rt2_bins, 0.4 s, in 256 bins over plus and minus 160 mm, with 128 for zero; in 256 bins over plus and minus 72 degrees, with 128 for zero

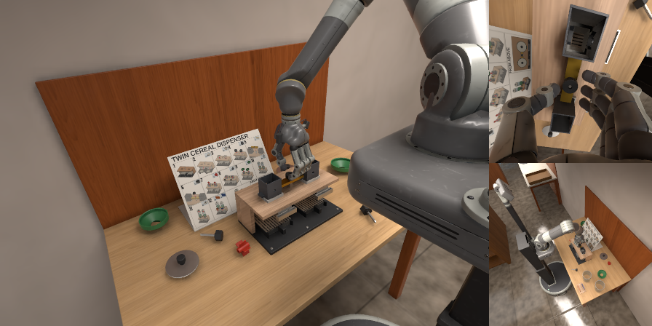R 489 -1 219, 0 0 -100, -99 -16 0, 38, tips 0 -32 176, 30 29 178, 0 30 178, -30 29 178. Base. Camera -93 524 678, 76 -44 -48, -54 -84 -8

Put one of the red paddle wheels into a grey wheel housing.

0 128 128 117 128 128 128 192 128 128 128 128 128 128 128 128 128 128 128 128 128 128 128
